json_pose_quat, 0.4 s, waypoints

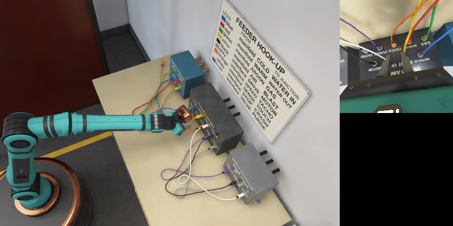R 897 -352 128, 74 -15 -65, 20 98 0, 26. Camera 374 -826 1352, 34 40 -85, 79 -62 3
{"arm": {"position": [0.897, -0.352, 0.128], "rotation": [0.416, 0.092, 0.904, -0.042], "gripper": 0.026}}

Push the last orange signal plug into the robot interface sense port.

{"arm": {"position": [0.921, -0.221, 0.143], "rotation": [0.417, 0.035, 0.908, -0.015], "gripper": 0.043}}
